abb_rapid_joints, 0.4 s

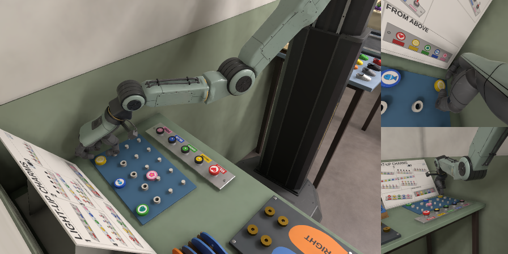R joints 26 37 62 -13 -62 8, 727 -358 847, -7 -12 -99, 82 -58 1, 19, tips 22 29 128, 23 83 130, 8 53 89, -13 48 79. Torso joints 649. Camera 1038 282 1535, -58 -48 -65, -65 76 1
MoveAbsJ [26.5,36.8,62.0,-13.3,-62.5,8.5], vmax, fine, tool0;
g_MoveTo 19.4;
Set_thumb [22.1,29.3,128.4];
Set_index [22.6,83.0,130.4];
Set_middle [8.0,52.7,89.3];
Set_ring [-13.1,48.2,79.3];
Set_torso [648.8];

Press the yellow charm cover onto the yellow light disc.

MoveAbsJ [26.3,37.6,57.6,-13.9,-59.0,9.7], vmax, fine, tool0;
g_MoveTo 13.5;
Set_thumb [22.1,34.3,128.4];
Set_index [23.6,78.0,130.4];
Set_middle [8.0,52.7,89.4];
Set_ring [-13.2,48.3,78.6];
